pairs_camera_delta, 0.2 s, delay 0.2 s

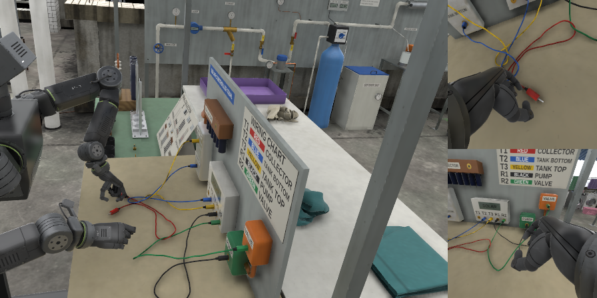R -276 228 1005, 5 36 93, 99 -12 -1, 15, tips 14 20 91, 14 59 91, 6 36 62, -8 34 55, -18 33 50. L -410 194 1373, -16 99 4, -81 -11 -57, 15, tips 14 -20 91, 15 -59 91, 6 -36 62, -8 -34 55, -18 -33 50. Base. Camera 879, 10 -88 -46

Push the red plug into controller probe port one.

R: position x=+0 y=+0 z=+0 rotation rx=-0.1 ry=+0.0 rz=+0.0 grip=-1 thumb thumb_x=+0 thumb_y=+0 thumb_z=+0 index index_x=-1 index_y=+1 index_z=+0 middle middle_x=+0 middle_y=+0 middle_z=-1 ring ring_x=+0 ring_y=+0 ring_z=+0 little little_x=+0 little_y=+0 little_z=+0 | L: position x=+16 y=-1 z=+10 rotation rx=-6.9 ry=+28.1 rz=+9.3 grip=+1 thumb thumb_x=+0 thumb_y=+0 thumb_z=+0 middle middle_x=+0 middle_y=+0 middle_z=+0 ring ring_x=+0 ring_y=+0 ring_z=+0 little little_x=+1 little_y=+0 little_z=+0 | base forward=+0 left=+0 turn_left=+0.0
